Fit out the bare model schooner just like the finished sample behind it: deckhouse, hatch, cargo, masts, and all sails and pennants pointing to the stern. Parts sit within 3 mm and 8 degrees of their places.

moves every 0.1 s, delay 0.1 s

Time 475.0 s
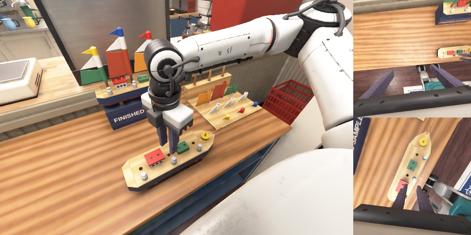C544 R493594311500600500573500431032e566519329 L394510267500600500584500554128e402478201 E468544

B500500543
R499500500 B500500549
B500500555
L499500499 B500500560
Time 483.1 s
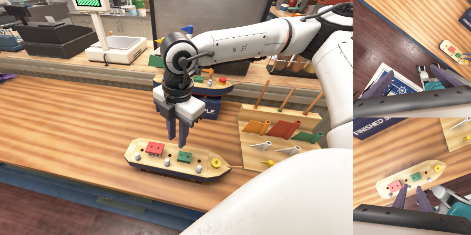C544 R502592317499600500573500431032e577520327 L394510267500600500584500554128e402478201 E468544

R543490530
R543490530e536508481
R542490531e531506481
R543490531501499499500
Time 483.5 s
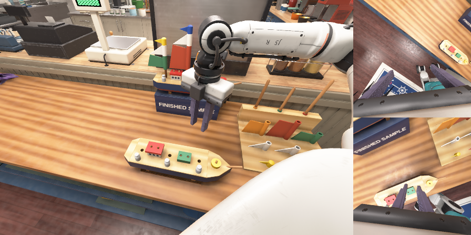C544 R520588330499600499573500431032e595525319 L394510267500600500584500554128e402478201 E468544

R543490530
R543490530
R543490531
R543490531
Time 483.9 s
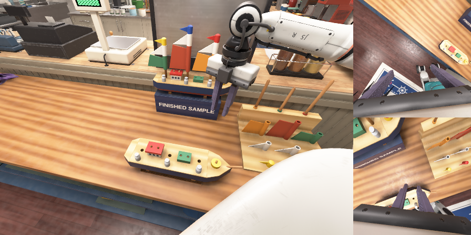C544 R539583343499600500573501432032e606529311 L394510267500600500584500554128e402478201 E468544

R543490531
R542490531
R542490531
R543490531
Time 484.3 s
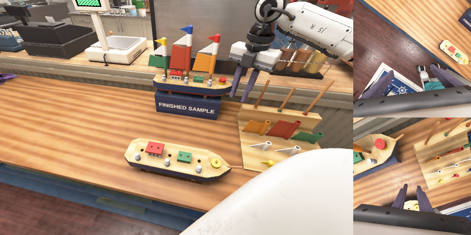C544 R560578358499600499573500432032e611532306 L394510267500600500584500554128e402478201 E468544

R543490531
R543490531501499499500
R542489531e493491506
R541490531
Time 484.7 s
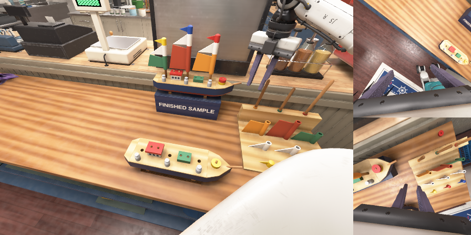C544 R579574371499600499574501433032e610530307 L394510267500600500584500554128e402478201 E468544

R538493529
R533497525
R522500518
R512503511
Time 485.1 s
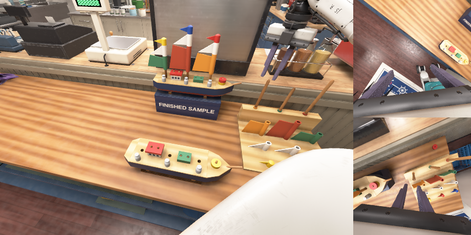C544 R594572381499600499574501433032e606527311 L394510267500600500584500554128e402478201 E468544

R505503505
hold
hold
hold
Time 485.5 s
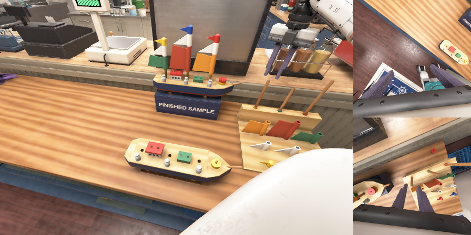C544 R597573384499600500574500433032e604527312 L394510267500600500584500554128e402478201 E468544

hold
R499500501
R498500502
hold
hold
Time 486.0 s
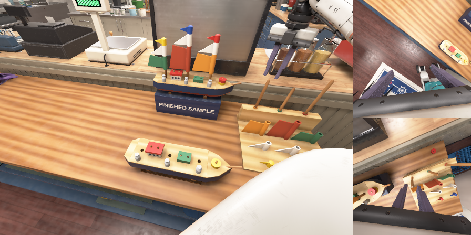C544 R597573384500600500574500433032e604527312 L394510267500600500584500554128e402478201 E468544

hold
R501505499
R501512499
R501519499
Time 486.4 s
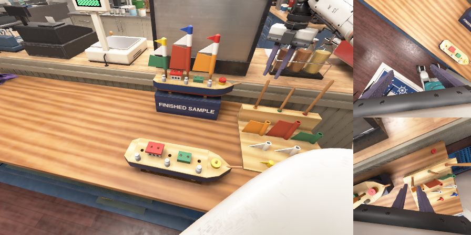C544 R597574384500600500574500433032e605527312 L394510267500600500584500554128e402478201 E468544

R500524500
R500527500
R500527500
R500527500500500500500
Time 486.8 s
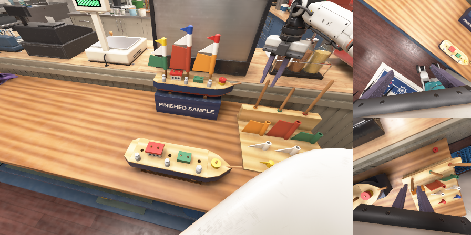C544 R597583384500600500574500433032e606530311 L394510267500600500584500554128e402478201 E468544

R500527500
R500526500
R500525500
R500521500
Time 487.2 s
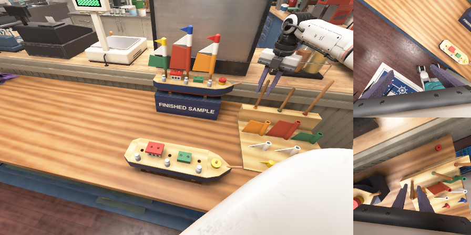C544 R597595384500600500574500433032e607533310 L394510267500600500584500554128e402478201 E468544

R500516500
R500508500
R501502500
hold
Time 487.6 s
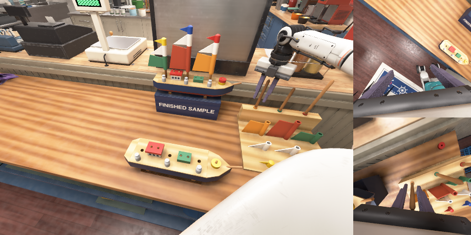C544 R597602384500600500574500433032e608534310 L394510267500600500584500554128e402478201 E468544

R500500500500500500468
hold
hold
hold
hold
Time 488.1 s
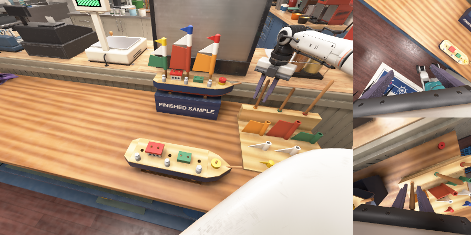C544 R597602384500600500574500433024e608534310 L394510267500600500584500554128e402478201 E468544

hold
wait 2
R500497500
R500491500
R500480500
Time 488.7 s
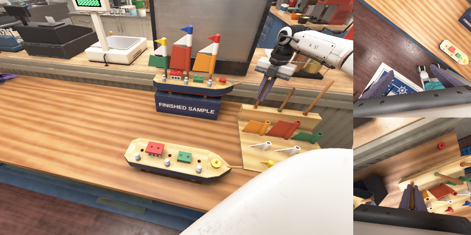C544 R597601384500600500574500433011e608534310 L394510267500600500584500554128e402478201 E468544

R500467500
R500458500
R500453500e493485505
R497451499
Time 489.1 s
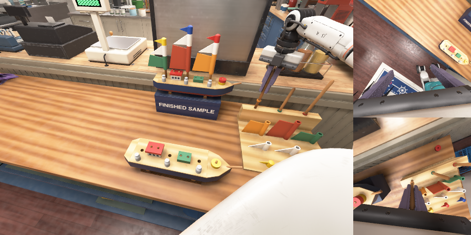C544 R597589384500600500574501433011e607532310 L394510267500600500584500554128e402478201 E468544

R492448497
R480456492
R466470486
R455487483
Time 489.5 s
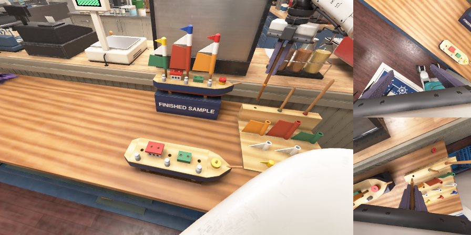C544 R591566382500600501574500433011e604524312 L394510267500600500584500554128e402478201 E468544

R451500481
R450508479
R449511478
R450511475e498499502
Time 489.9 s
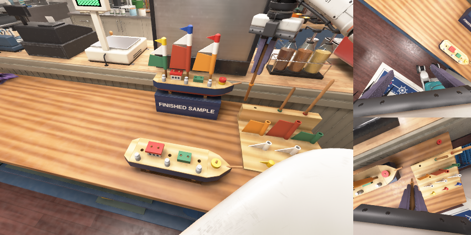C544 R572565374501600501574500433011e604525312 L394510267500600500584500554128e402478201 E468544

R452511472e498496501
R454510468e497498502
R457511465
R461511461
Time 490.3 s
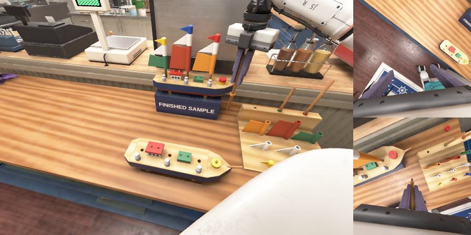C544 R552569362501600501574500433011e603525313 L394510267500600500584500554128e402478201 E468544

R464511457
R467511454
R470511453
R473511451
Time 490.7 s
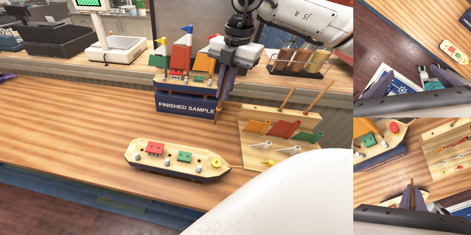C544 R536573345501600501574500433011e602525314 L394510267500600500584500554128e402478201 E468544

R474511450e492495505
R476511452e490492506
R479512457
R484513467
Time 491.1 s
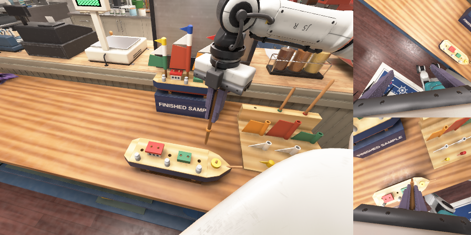C544 R525578324501600502574501433011e599523316 L394510267500600500584500554128e402478201 E468544

R490512480
R494509489
hold
hold
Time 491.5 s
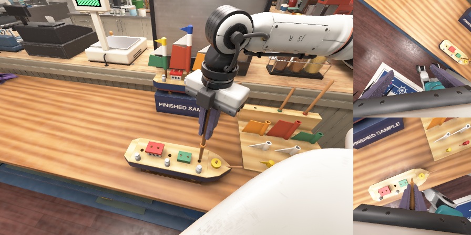C544 R520583314500600500574500433011e595522318 L394510267500600500584500554128e402478201 E468544

hold
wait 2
R501500500
hold
hold
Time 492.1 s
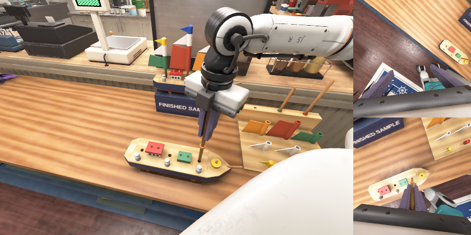C544 R520583314500600500574500433011e595522318 L394510267500600500584500554128e402478201 E468544

hold
R499504500
R499507500
R500509500
R500509500
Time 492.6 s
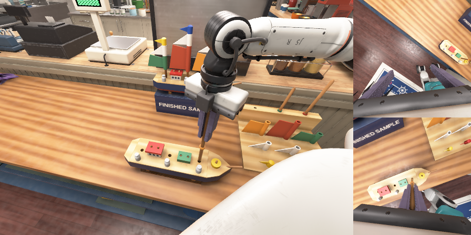C544 R520585314500600500574500433011e595523318 L394510267500600500584500554128e402478201 E468544

R500510500
R500513500
R500515500
R500516500
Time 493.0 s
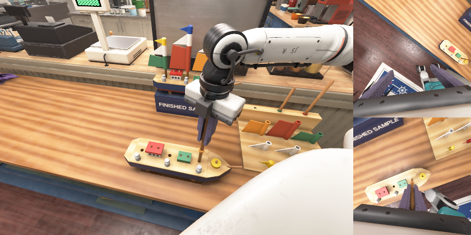C544 R520590314500600500574500433011e595525319 L394510267500600500584500554128e402478201 E468544

R500512500
R500508500
R500504500
hold
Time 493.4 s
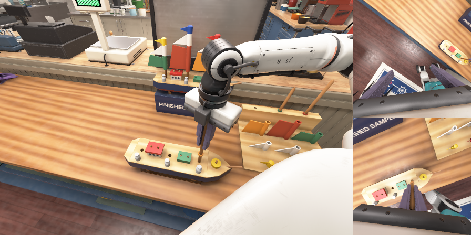C544 R520595314500600500574500433011e595527319 L394510267500600500584500554128e402478201 E468544

hold
R500501500500500500521
hold
hold
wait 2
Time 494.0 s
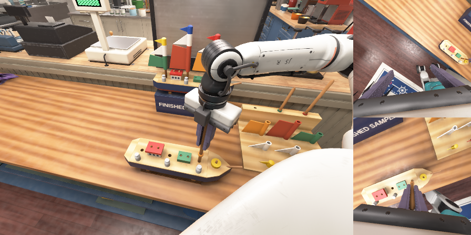C544 R520595314500600500574500433023e595527319 L394510267500600500584500554128e402478201 E468544

R500500500
R500497500
R500491500
R500481500
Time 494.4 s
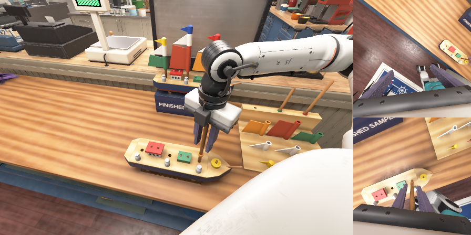C544 R520594314500600500574500433032e595526319 L394510267500600500584500554128e402478201 E468544

R500469500e499487498
R500460500e498484498
R500455500e496483498
R500452500e494483499
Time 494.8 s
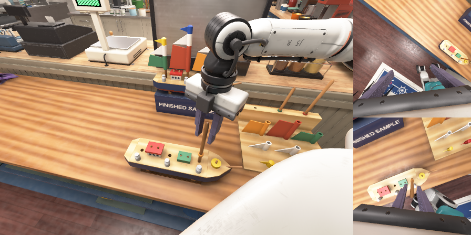C544 R520580314500600500574501433032e595520318 L394510267500600500584500554128e402478201 E468544

R500451501e492481499
R503452506500500499500e493483499
R507453515501500498500e494484498
R513462527501500498500
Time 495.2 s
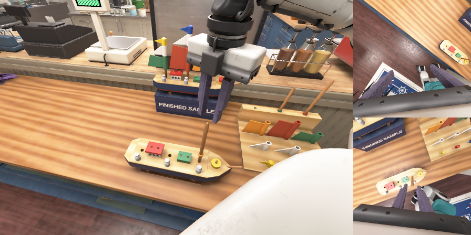C544 R521558316500600501574500433032e592513317 L394510267500600500584500554128e402478201 E468544

R518477539501500498500
R522492547501500498500e506500496
R523501550502500498500e508500495
R523504551e507500495
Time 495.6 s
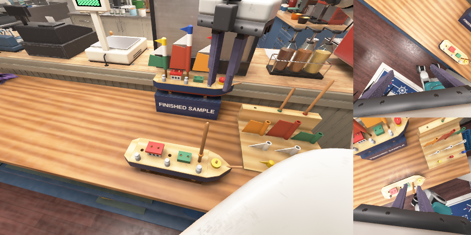C544 R529549333502600502574499433032e595512315 L394510267500600500584500554128e402478201 E468544

R523506551502500499500e504502498
R524506551503500498500e500503501
R524506551e497502503
R525506550503500498500
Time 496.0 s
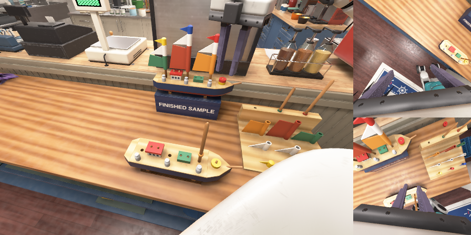C544 R538551352504600503574499433032e595513315 L394510267500600500584500554128e402478201 E468544

R528506548
R533507545503500498500
R537507542503500498500
R542507537503500498500
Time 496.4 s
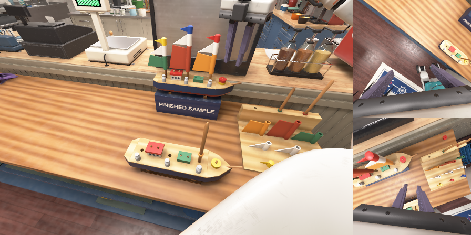C544 R550553372505600505574500433032e593514317 L394510267500600500584500554128e402478201 E468544

R546507531503500498500
R550507524503500497500
R553507517e512504493
R554507509502500498500
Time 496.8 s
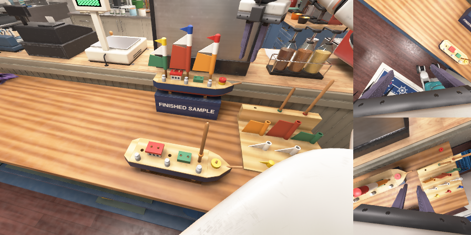C544 R569556385507599508574500433032e594516317 L394510267500600500584500554128e402478201 E468544

R555506502503501498500
R555506495502500497500
R554505490502500498500
R552504487502500498500
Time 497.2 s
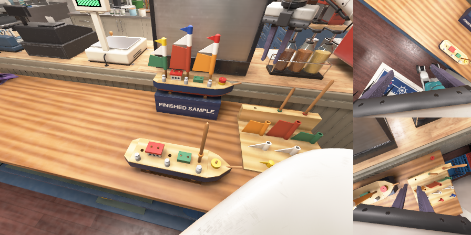C544 R593558387509599510574500433032e603520312 L394510267500600500584500554128e402478201 E468544

R551504484
R551505483501500498500
R551505483
R551504483501500498500
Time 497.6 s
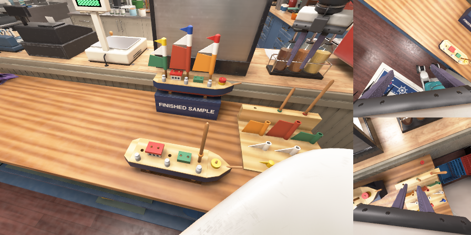C544 R615560380511599513574501433032e612528304 L394510267500600500584500554128e402478201 E468544

R551504482501501498500
R549506483501501498500
R544507486501500498500
R533508490
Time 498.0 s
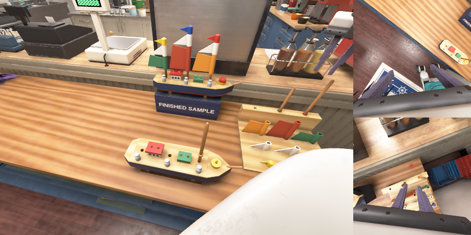C544 R640563371512598515574501433032e618535298 L394510267500600500584500554128e402478201 E468544

R520508494500500498500
R509506497
R503503499
hold
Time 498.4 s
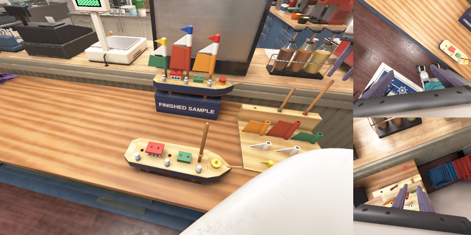C544 R648566369514598515574500433032e619537296 L394510267500600500584500554128e402478201 E468544

hold
R500504501
R501510502
R502516503
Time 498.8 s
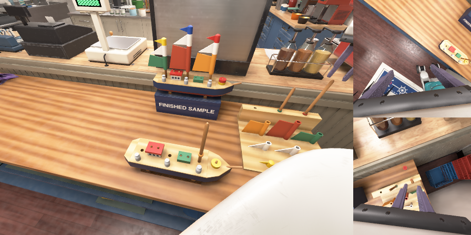C544 R648567369514598515574500433032e619537296 L394510267500600500584500554128e402478201 E468544

R503520503
R503523503501501500500
R503523504e502509496
R503523504e501508499
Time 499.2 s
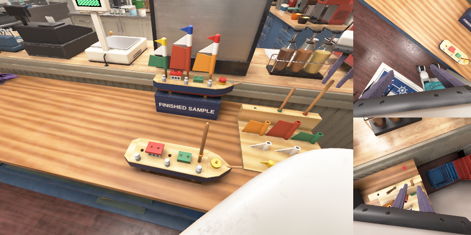C544 R649576371515598515574500432032e620541294 L394510267500600500584500554128e402478201 E468544

R503523504
R503523504
R504523503
R504523503
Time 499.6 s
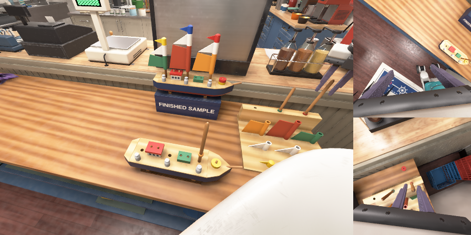C544 R650585372514598515574500432032e620542293 L394510267500600500584500554128e402478201 E468544

R504522503
R503518503
R501512503
R500506501
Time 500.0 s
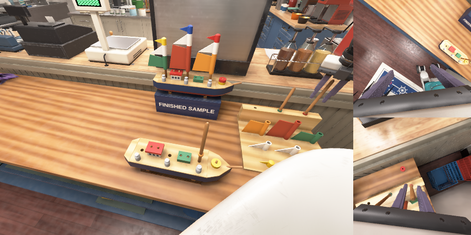C544 R652595374514598515574500432032e621543293 L394510267500600500584500554128e402478201 E468544

hold
hold
R500499501500500500468
hold
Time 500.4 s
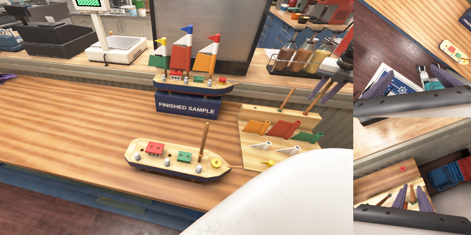C544 R652596374514598516574500432032e621543292 L394510267500600500584500554128e402478201 E468544

R500500500
hold
hold
hold
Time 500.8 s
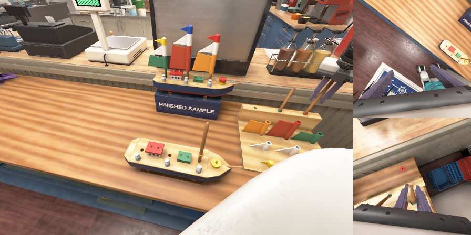C544 R652596374514598515574500432013e621543293 L394510267500600500584500554128e402478201 E468544

R500499500
R500494500
R500486500
R500473500
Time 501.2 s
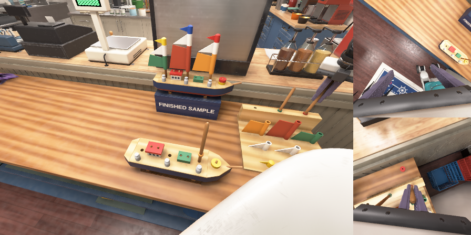C544 R652595374514598516574500432011e621543293 L394510267500600500584500554128e402478201 E468544

R500462500
R500455500
R500451500
R500448500
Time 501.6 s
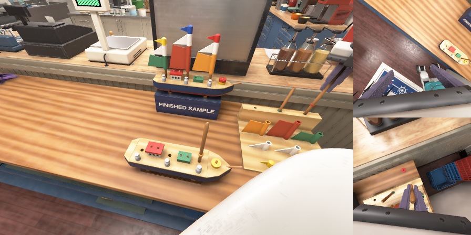C544 R652580374514598516574501433011e619538296 L394510267500600500584500554128e402478201 E468544

R500446500
R499445501e480459518
R496445501e476452516
R486448501
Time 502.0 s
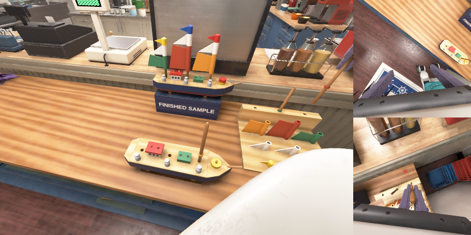C544 R651553374513598516574501433011e609519305 L394510267500600500584500554128e402478201 E468544

R475456503
R466472506
R460487506
R457496506e508505493
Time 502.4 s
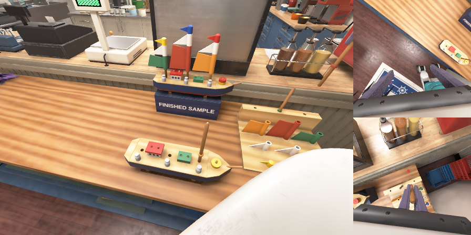C544 R639537376515598516574499432011e605513307 L394510267500600500584500554128e402478201 E468544

R451501506e507499493
R445504506e504499494
R443505506
R443505506
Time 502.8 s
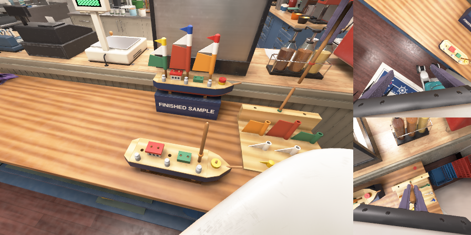C544 R618537378516597516574499432011e607513305 L394510267500600500584500554128e402478201 E468544

R444505506
R443504504
R443504501
R443504498
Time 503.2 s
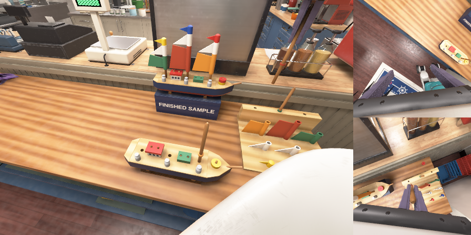C544 R596539380515598515574499432011e604512308 L394510267500600500584500554128e402478201 E468544

R444504495e487490506
R444504491
R445504487
R446504484
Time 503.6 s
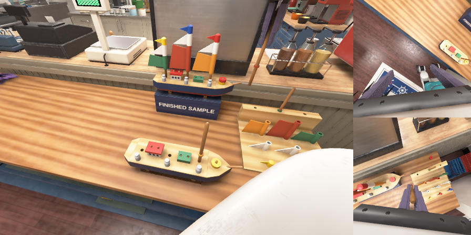C544 R569540377515598516574499432011e597507312 L394510267500600500584500554128e402478201 E468544

R448504480
R449504476e487490504
R450504472e486489503
R452504469e485489503
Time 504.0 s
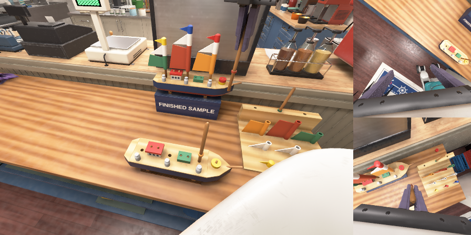C544 R550542370515598516574500432011e592505313 L394510267500600500584500554128e402478201 E468544

R455504467
R457503465
R458504462
R459504461e480487501
